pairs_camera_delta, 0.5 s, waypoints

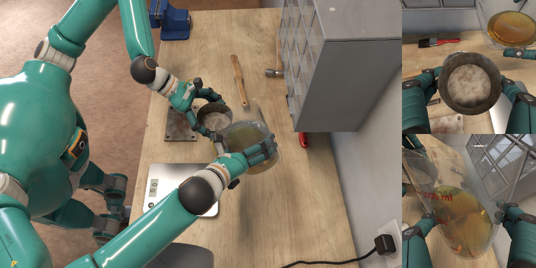R 124 29 739, 58 -39 72, 72 -17 -67, 102, tips 0 -61 145, 12 58 147, -12 57 147. L 38 -45 839, 76 49 42, -23 81 -53, 94, tips 0 59 146, 12 -52 147, -12 -53 146. Camera 1721, -7 -55 -83

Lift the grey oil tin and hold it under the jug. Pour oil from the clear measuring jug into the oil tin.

R: position x=-1 y=-3 z=-3 rotation rx=-0.2 ry=+0.1 rz=-0.8 grip=-15 thumb thumb_x=+0 thumb_y=+31 thumb_z=+0 index index_x=+0 index_y=-23 index_z=+1 middle middle_x=+0 middle_y=-23 middle_z=+1 | L: position x=-1 y=+0 z=-2 rotation rx=+0.2 ry=+0.3 rz=+0.3 grip=-15 thumb thumb_x=+0 thumb_y=-8 thumb_z=+1 index index_x=+0 index_y=+6 index_z=+0 middle middle_x=+0 middle_y=+7 middle_z=+0
